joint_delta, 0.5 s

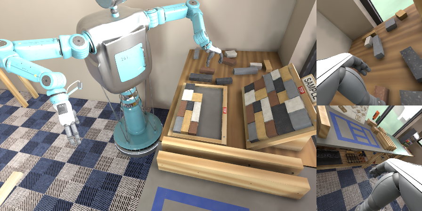R joints 58 112 -60 133 59 -54 66, 380 -475 164, 0 0 -100, 91 -42 0, 96, tips 15 -12 123, 21 106 124, 4 106 125. L joints 101 77 -111 121 45 -88 116, 436 449 76, 0 0 -100, -42 -91 0, 77, tips 15 -1 125, 21 -93 125, 4 -93 125. Torso joints 260. Base. Camera 1005 -527 715, -58 46 -67, 69 72 -10

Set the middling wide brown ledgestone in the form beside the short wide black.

R500499500500499500500500 L473541541287547550448501t500500500i500500500m500500500 B500500500
